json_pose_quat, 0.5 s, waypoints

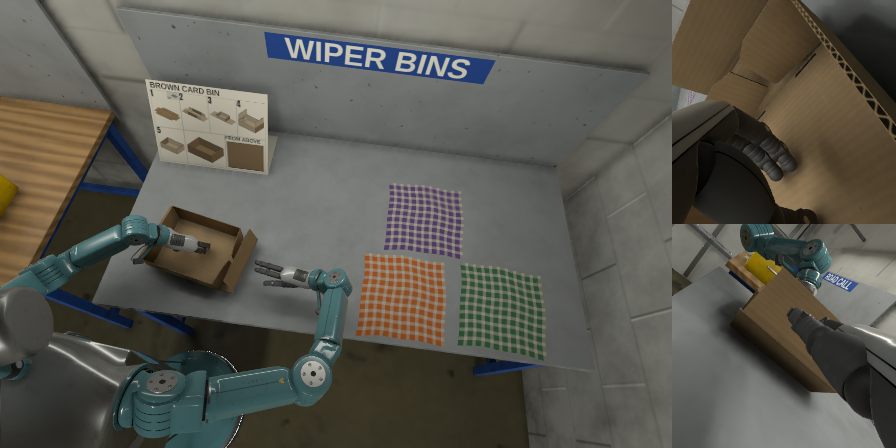R 448 -356 865, 4 41 -91, 15 90 41, 29, tips 55 104 75, 27 143 97, 4 153 102. L 502 -31 839, 24 4 -97, -12 99 1, 37, tips 15 -20 124, 21 -71 125, 4 -74 125. Base. Camera 140 -542 1978, 44 5 -90, 21 -98 5
{"right": {"position": [0.448, -0.356, 0.865], "rotation": [0.003, 0.080, 0.975, 0.210], "gripper": 0.029, "thumb": [0.055, 0.104, 0.075], "index": [0.027, 0.143, 0.097], "middle": [0.004, 0.153, 0.102]}, "left": {"position": [0.502, -0.031, 0.839], "rotation": [0.124, -0.058, 0.991, 0.011], "gripper": 0.037, "thumb": [0.015, -0.020, 0.124], "index": [0.021, -0.071, 0.125], "middle": [0.004, -0.074, 0.125]}, "base": [0.000, 0.000, 0.000]}

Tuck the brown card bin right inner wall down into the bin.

{"right": {"position": [0.449, -0.332, 0.888], "rotation": [0.020, 0.063, 0.929, 0.364], "gripper": 0.030, "middle": [0.004, 0.154, 0.101]}, "left": {"position": [0.502, -0.025, 0.828], "rotation": [0.121, -0.056, 0.991, 0.025], "index": [0.022, -0.070, 0.126]}}
